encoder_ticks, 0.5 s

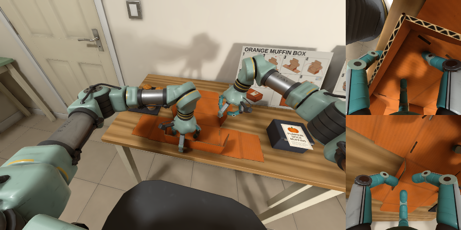R joints 86 18 -82 59 -121 104 100, 629 -95 65, 1 19 -98, 3 98 19, 35, tips 0 -20 127, 24 14 133, -24 14 133. L joints 78 23 -84 102 -139 113 102, 474 64 16, 3 -1 -100, 49 87 0, 90, tips 0 53 146, 46 -26 147, -46 -26 147. Torso joints 283. Base. Head 14 44. Camera 101 19 523, 70 18 -69, 24 -97 0
3023,2248,1112,2719,667,3228,3186,35,0,-20,127,24,14,133,-24,14,133,2940,2312,1091,3211,471,3334,3208,90,0,53,146,46,-26,147,-46,-26,147,283,0,0,2048,2208,2548

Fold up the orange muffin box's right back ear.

2942,2210,1213,2690,720,3121,3209,40,0,-29,134,24,14,133,-24,14,133,2929,2306,1081,3192,475,3330,3197,99,0,54,147,45,-25,147,-55,-34,147,283,0,0,2048,2208,2548
